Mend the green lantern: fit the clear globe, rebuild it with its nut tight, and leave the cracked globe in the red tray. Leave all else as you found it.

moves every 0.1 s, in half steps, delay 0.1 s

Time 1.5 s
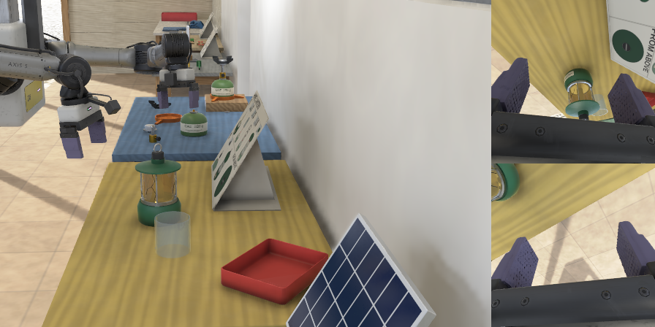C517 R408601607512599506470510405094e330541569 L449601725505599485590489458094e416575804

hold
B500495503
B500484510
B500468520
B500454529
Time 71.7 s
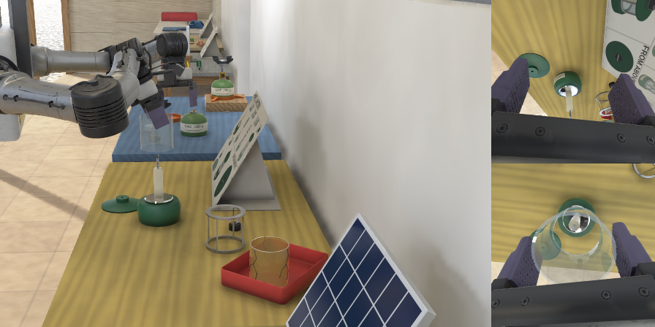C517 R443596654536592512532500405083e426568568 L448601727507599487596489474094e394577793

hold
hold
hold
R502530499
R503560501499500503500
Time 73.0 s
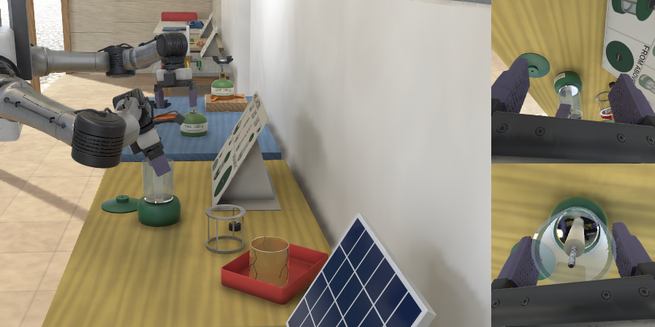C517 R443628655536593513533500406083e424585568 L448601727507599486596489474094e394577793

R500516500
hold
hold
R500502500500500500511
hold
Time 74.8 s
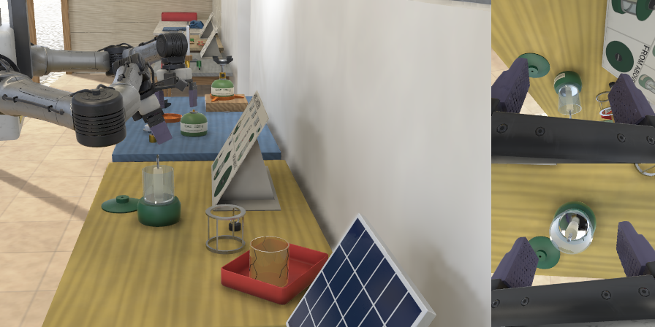C517 R447602651538592509525500403089e425572566 L448601727507599486596489474094e394576793

R561516428502512499460
R564542424501514497460
R562556425499514498466
R561562428499514498500
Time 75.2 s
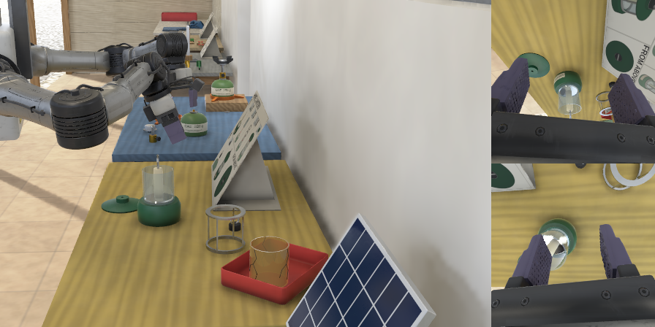C517 R459603637539592506515500401053e417572557 L448601727507599486596489474094e394576793

R561564428501512497500
R561564428500514496500e476506480
R561562428500514496500e482506485
R560560429501514497500
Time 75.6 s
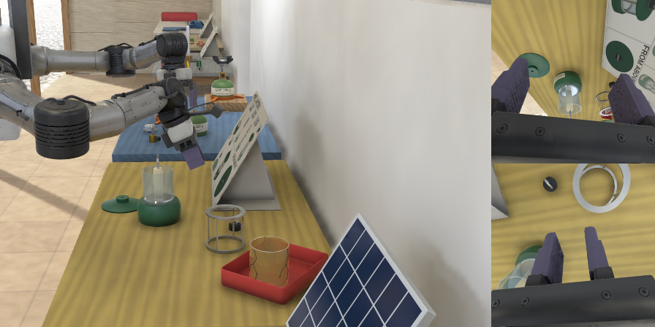C517 R470614624540591503507500400028e410575551 L448601727507599486596489474094e394576793

R560562429499514498500
R554558435499512498500
R547550446501510497500
R534534463501508497500
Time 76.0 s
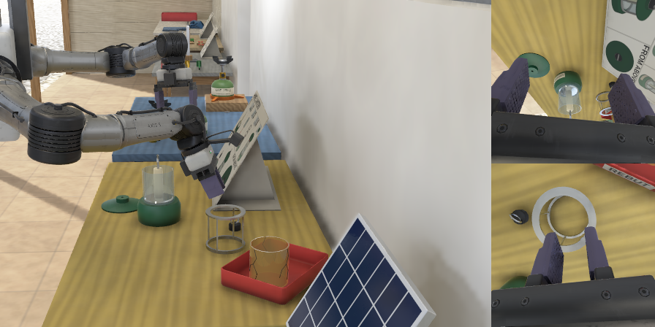C517 R484628607542591498496500400028e408577550 L448601727507599486596489474094e394577793

R516516483
hold
hold
hold
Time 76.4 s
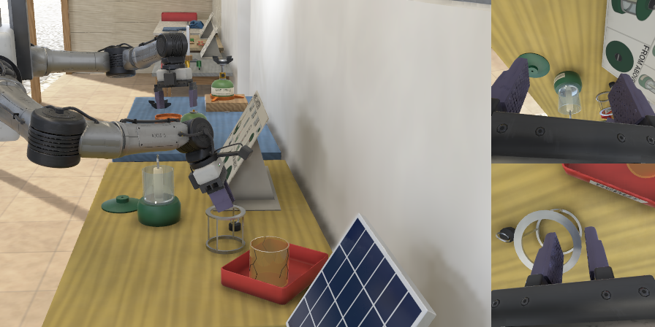C517 R488633602542590497492500400028e408579550 L448601727507599486596489474094e394577793

hold
R501526502
R499552503
R498556501
R498540501
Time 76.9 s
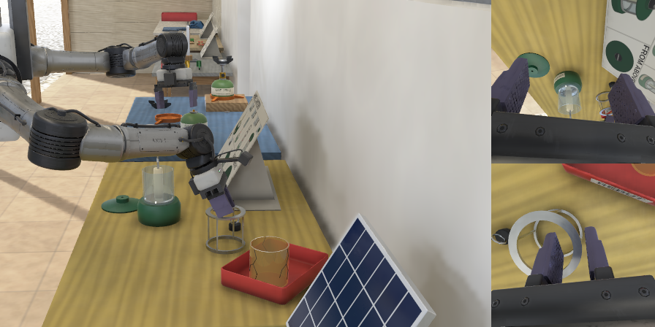C517 R488638602542590497492500400028e409581550 L448601727507599486596489474094e394577793

R500520500
hold
hold
R500500500500500500472
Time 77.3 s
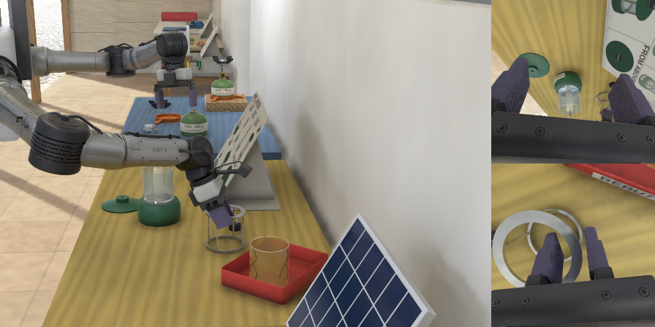C517 R488643602543590497492500400028e409582551 L448601727507599486596489474094e394577793

hold
hold
hold
hold
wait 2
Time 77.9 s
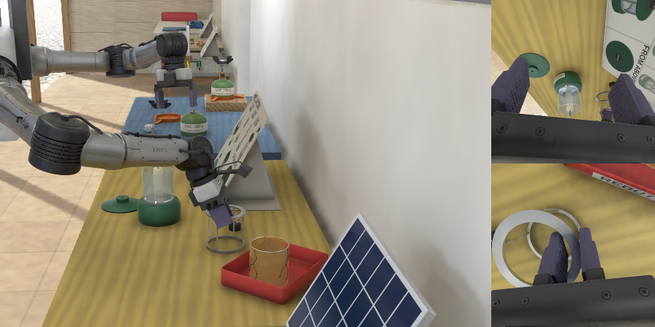C517 R488643602543590497492500400017e409582551 L448601727507599486596489474094e394577793

hold
R500494500
R498470501500498500500
R496440505500494500500
R486416516500490500500
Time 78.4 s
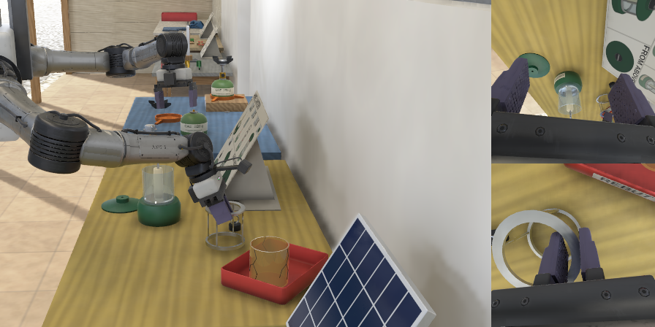C517 R488639602543590497493500400017e409582551 L448601727507599486596489474094e394577793

R474404527500488500500
R460406543500486500500
R451412553501484502500
R443420560501484502500e502474499
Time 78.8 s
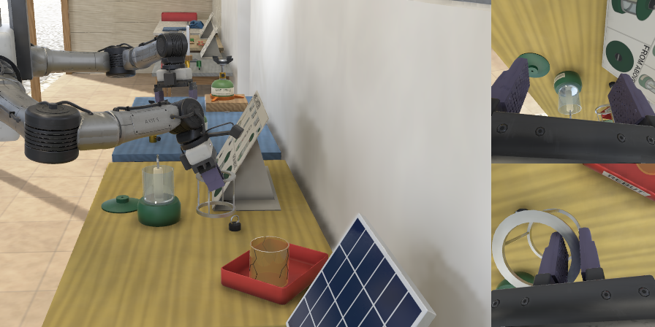C517 R482620609543590501502500400017e407576548 L448601727507599486596489474094e394577793

R441428564500486500500e507478503
R437432569500486500500e515478510
R435436570501484502500
R434436568501484502500
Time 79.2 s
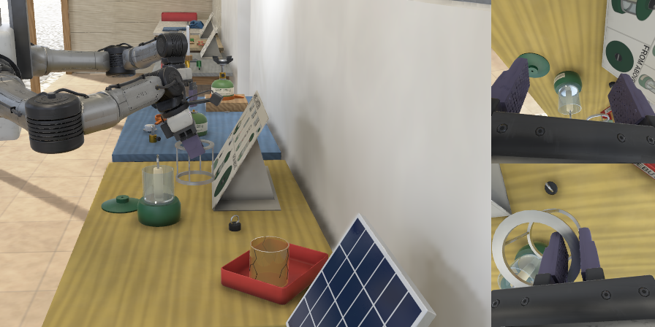C517 R469605623543590505513500401017e408571549 L448601727507599486596489474094e394576793

R433436571500486500500
R432450574500486500500
R432468574500484500500
R439506565501486502500
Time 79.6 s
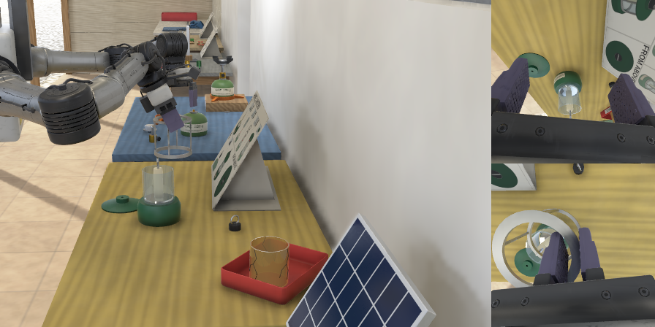C517 R455593637542590510524500403017e414568554 L448601727507599486596489474094e394577793

R453542550501488502500
R473566528501490502500
R488566512500492500500
R497544502500494500500
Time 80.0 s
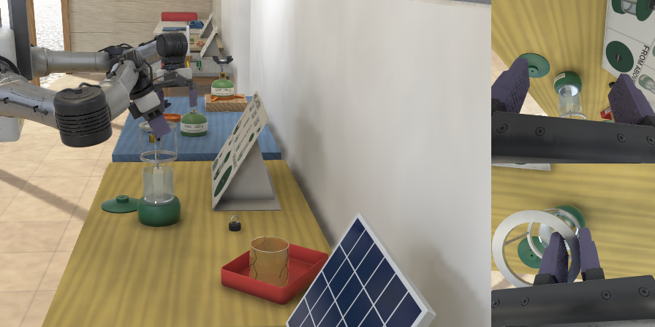C517 R447602646540591513532500405017e419571559 L448601727507599486596489474094e394577793

R498516501
hold
hold
R500506500
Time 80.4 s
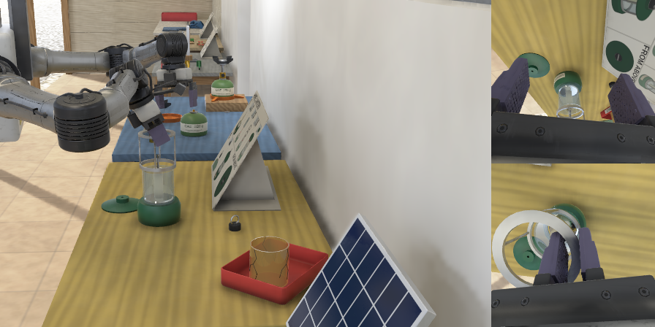C517 R446606646540590514534500406017e419573559 L448601727507599486596489474094e394577793

R500512500
R500516500
R500514500
hold
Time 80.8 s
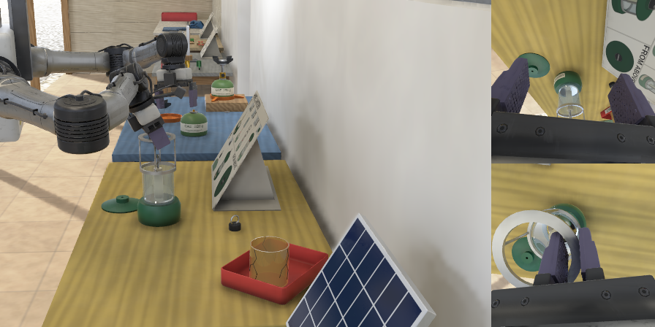C517 R446609646540590514534500406017e418574559 L448601727507599486596489474094e394577793

hold
hold
R500520500
R500540500
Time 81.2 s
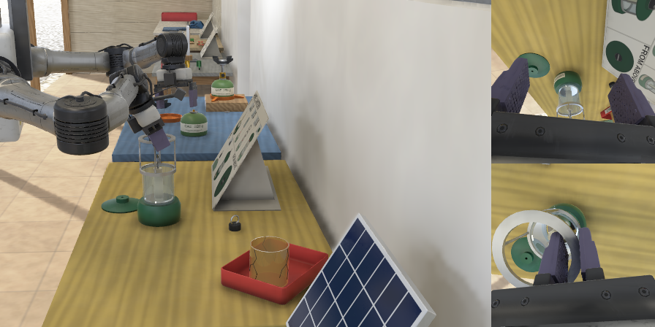C517 R447609646540590514534500406017e418575559 L448601727507599486596489474094e394577793

R500554500
R500556500
R500556500
R500552500
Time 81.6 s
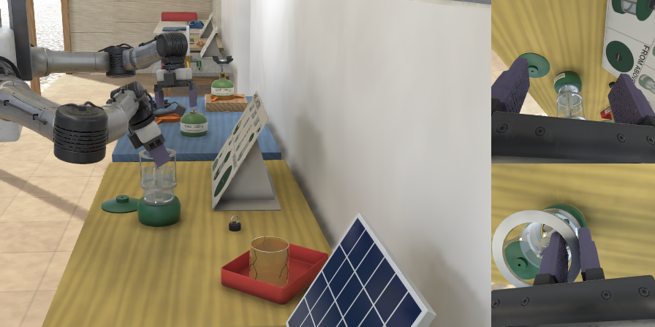C517 R447621646540591514533500406017e418579559 L448601727507599486596489474094e394577793

R500540500
R498528501
R500516500
R500510500500500500511
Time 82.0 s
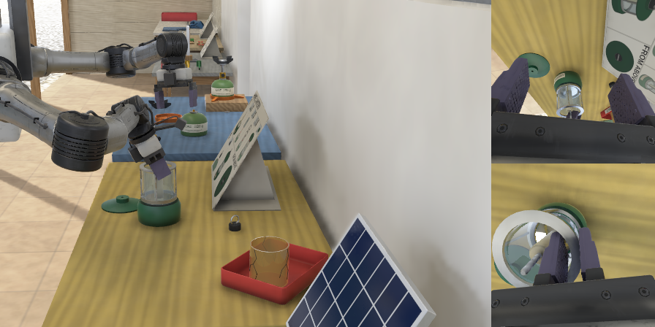C517 R446629646540591514533500406017e417583559 L448601727507599486596489474094e394577793

hold
hold
hold
hold
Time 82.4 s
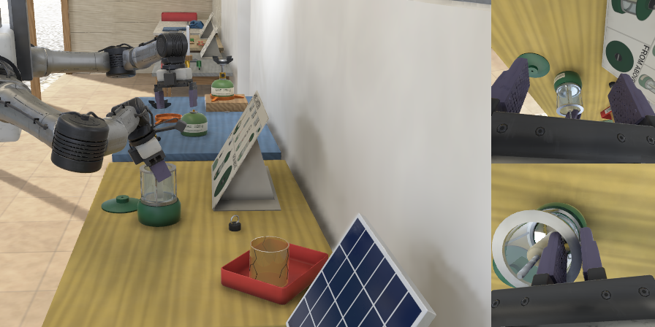C517 R447630646540591514533500406024e417584559 L448601727507599486596489474094e394577793

hold
R500496500
R500472500
R500444500
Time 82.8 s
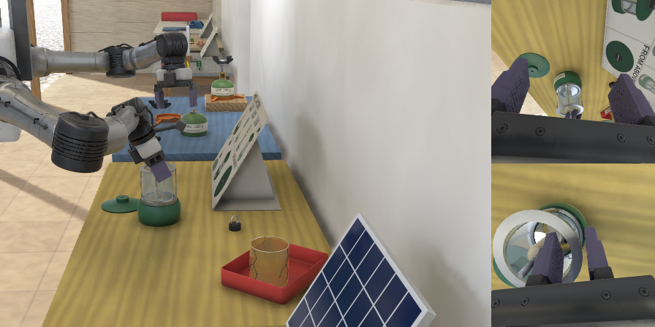C517 R446629646540591514533500406028e417584559 L448601727507599486596489474094e394577793

R500416500500498500500
R498402504499496503524
R488408514499492503500
R475428529498488501500
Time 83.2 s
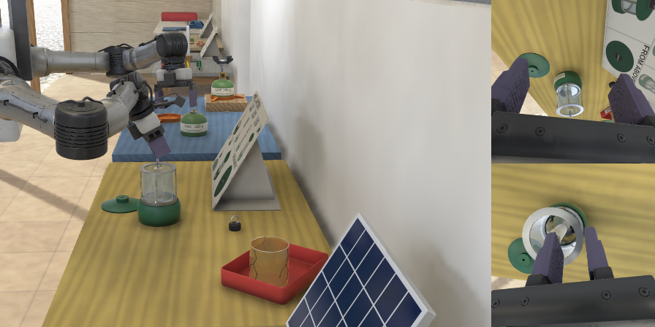C517 R446611647539591515535500406028e418577559 L448601727507599486596489474094e394577793

R456470548498486501500e535482542
R444508562499486503500
R438540568499484503500
R440558567499484503500
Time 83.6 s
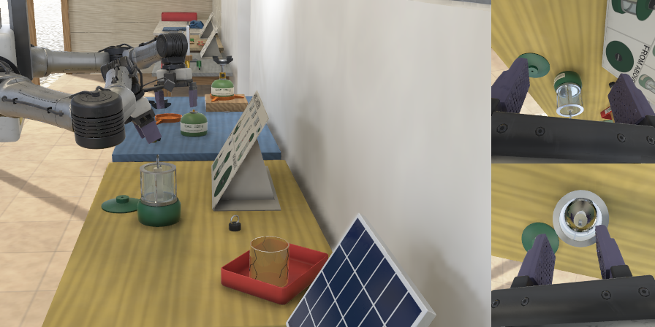C517 R437607657537591518545500410052e425574566 L448601727507599486596489474094e394577793

R441568564499484503500
R444572562499484503500
R445576559499484503500
R449580554499484503500
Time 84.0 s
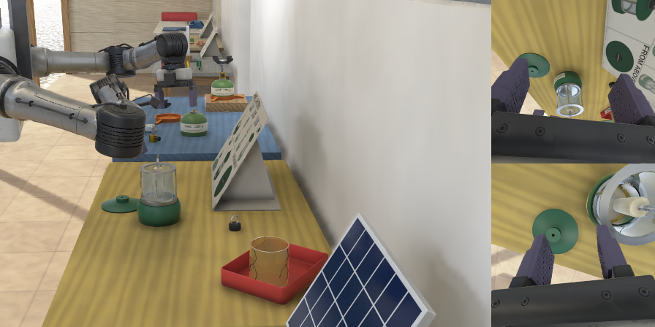C517 R425621671533592521555500416052e433583581 L448601727507599486596489474094e394577793

R455586546499484503500
R463590539499484503500
R476584526498486501500
R487570513498488501500
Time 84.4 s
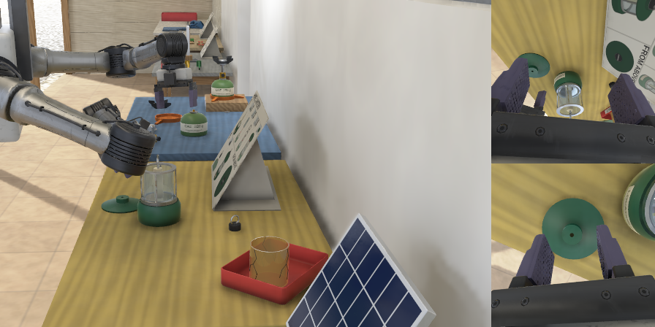C517 R416639680528593524564500423052e435596593 L448601727507599486596489474094e394577793

R495540503
hold
R500500500
hold
R500504500
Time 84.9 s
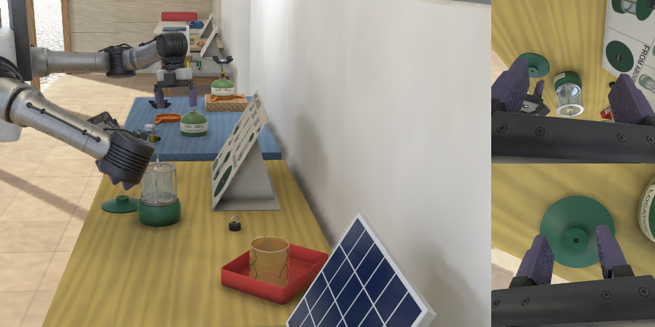C517 R415647681527593524567500426052e433601594 L448601727507599486596489474094e394577793

R500524500
R500546500
R500548500
R500538500
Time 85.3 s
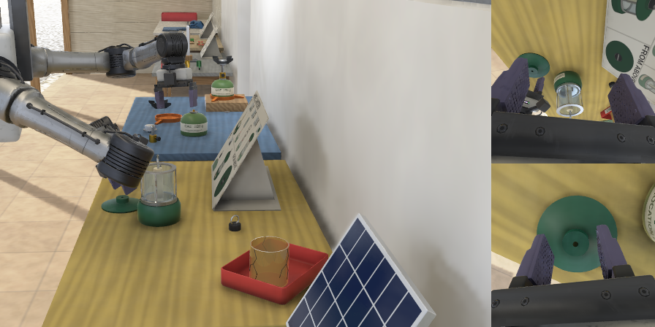C517 R415651681527593524567500426052e432604594 L448601727507599486596489474094e394577793

R500520500
R500508500
hold
R500500500501500502470
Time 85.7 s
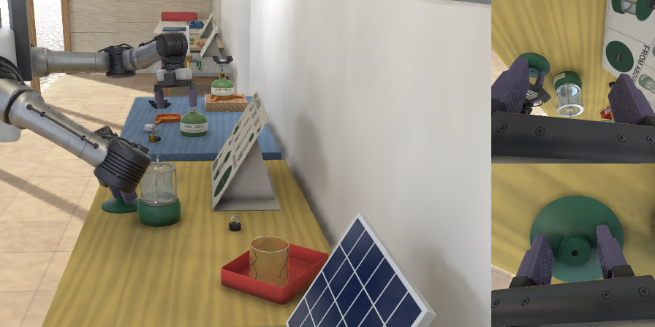C517 R415657681527593524567500426052e431606594 L448601727507599486596489474094e394577793

hold
R502500499500500500500
hold
hold
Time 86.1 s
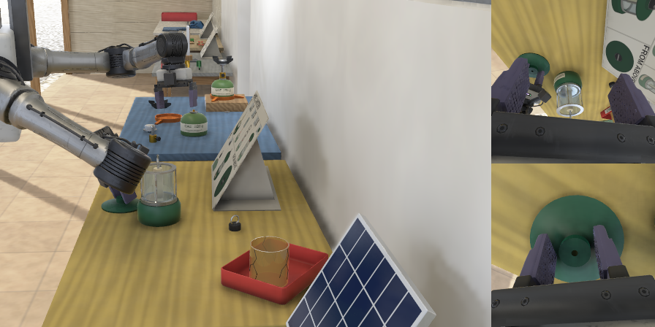C517 R415657681527593525567500426041e431606593 L448601727507599486596489474094e394577793

hold
R500494500
R500472500500502500500
R500444500500504500500
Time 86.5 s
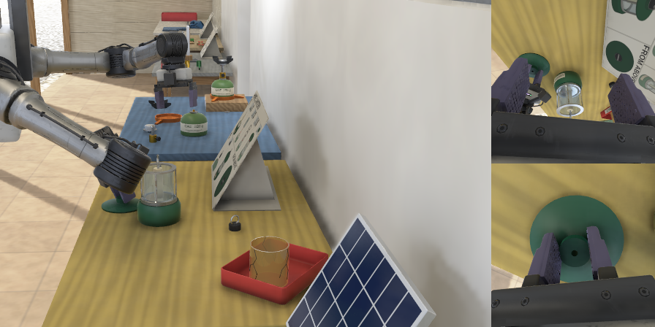C517 R415656681527593524567500426033e431606593 L448601727507599486596489474094e394577793

R505418497500510500500
R509402495500514500500
R513396490500516500500
R518396484500516500500
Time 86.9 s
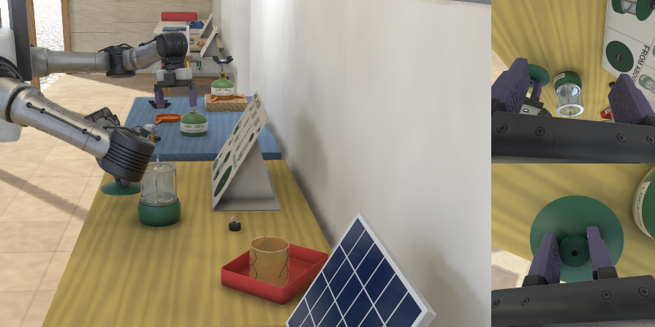C517 R416641681528593523562501421033e434599594 L448601727507599486596489474094e394577793

R528398476500516500500
R536404471500516500500
R547412462500518500500
R556422454500518500500
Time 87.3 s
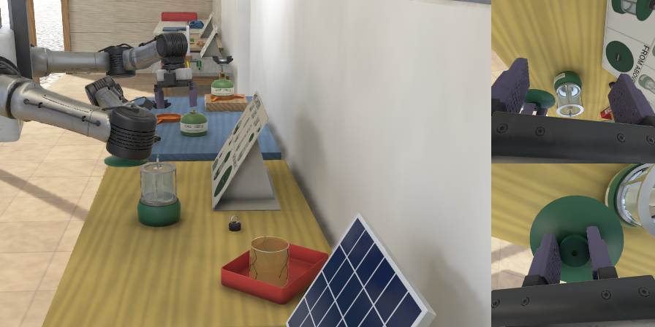C517 R421620676531593520553501415033e437585591 L448601727507599486596489474094e394577793

R565436444497516499500
R570450441497516499500
R571468440500516500500
R566486443502514499500
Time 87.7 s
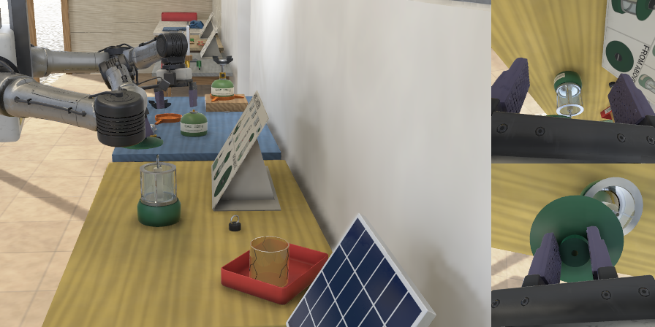C517 R434606665533593515542500409033e432575579 L448601727508599486596489474094e394577793

R548512459500512500500
R528532476500508500500
R511528491
R503510498499502498500
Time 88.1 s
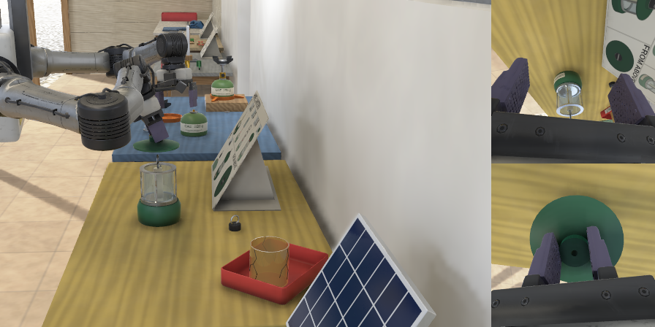C517 R444607656534593513534500406033e427576569 L448601727507599486596489474094e394577793

R500500500
hold
hold
hold
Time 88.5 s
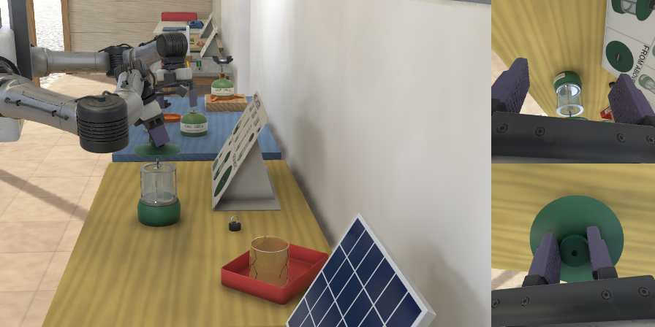C517 R445609656534593512533500406033e427576569 L448601727507599486596489474094e394577793

R500508500
R500518500501500502500
R500522500
R500518500
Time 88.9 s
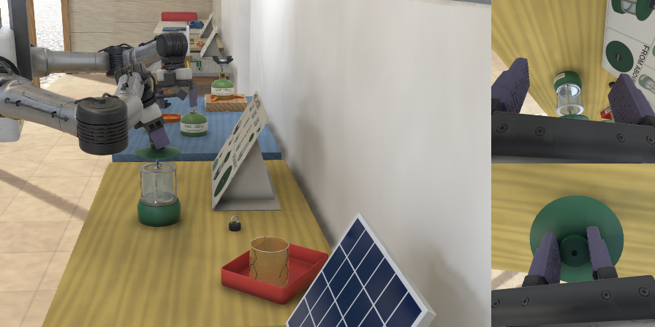C517 R445611656534593512533500406033e426577569 L448601727507599486596489474094e394577793

hold
R500502500
hold
hold
R500518500
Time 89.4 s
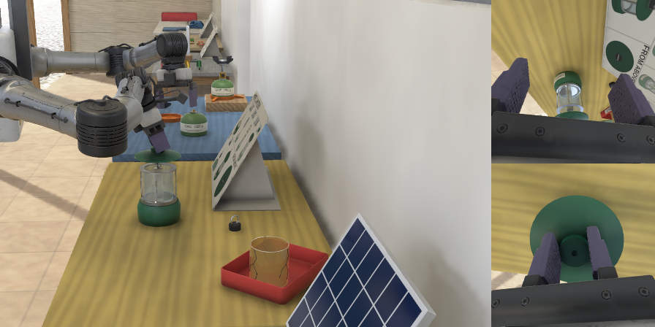C517 R445613656534593512533500406033e426579569 L448601727507599486596489474094e394577793

R500536500
R498540501
R498530501500500500519
hold
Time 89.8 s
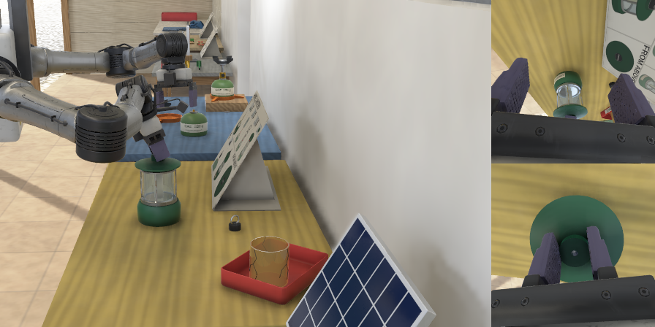C517 R444619656534593512533500406033e426581569 L448601727507599486596489474094e394577793

R500504500
hold
hold
hold
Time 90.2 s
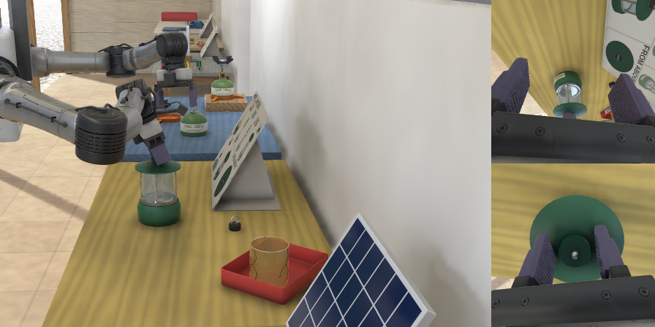C517 R444620656534593512533500406052e425582569 L448601727507599486596489474094e394577793

R502496499
R502474499
R503454498500500500496
R517452494
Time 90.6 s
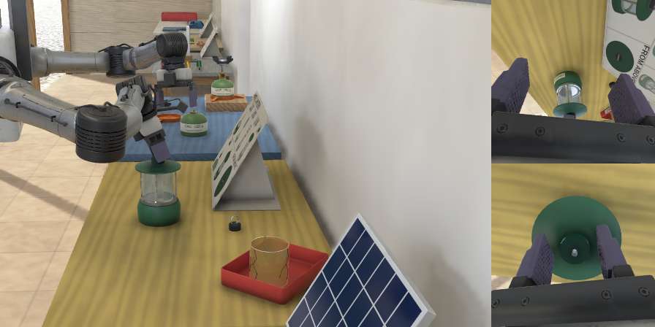C517 R445617656534593512533501406052e426581569 L448601727507599486596489474094e394577793

R537468487499502503500
R560498480
R579524476498504504500
R586546471498504504500
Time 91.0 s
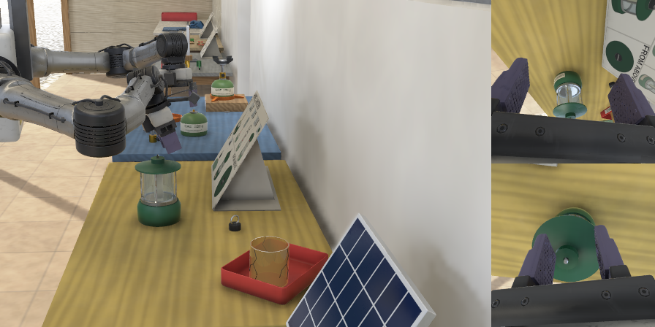C517 R454613653532594511532501405048e425578568 L448601727507599486596489474094e394577793

R586554471500502504500
R585558470500502504500
R583558471498504504500
R582562474498504504500e509512515
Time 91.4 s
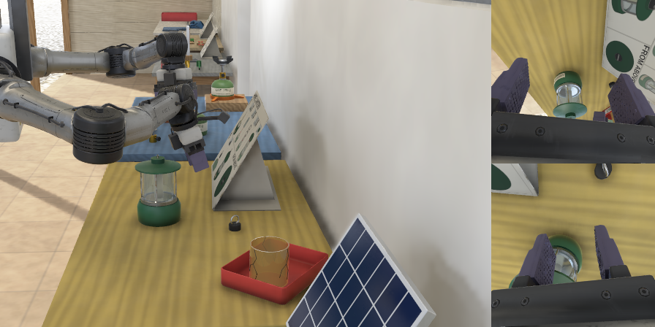C517 R472624646529595510530501405048e424582567 L448601727507599486596489474094e394577793

R580564475e510518520
R576568475499502503500e513520525
R568572477498504504500e513526529
R551568483
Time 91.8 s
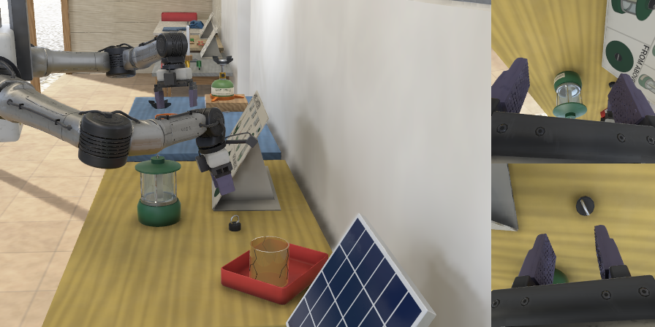C517 R488638641526596508528501404048e427585571 L448601727507599486596489474094e394577793

R533560489498502501500
R514538496
hold
hold
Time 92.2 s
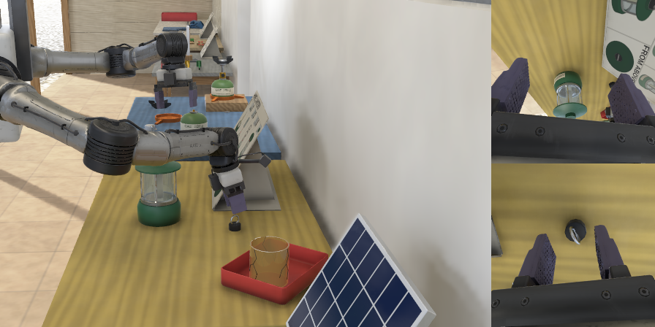C517 R494648639525597507526500403048e428590576 L448601727507599486596489474094e394577793

R500500500500500500500
R500502500499500503500
R500512500498500508500
R497520499496500516500
R495530499493500523500
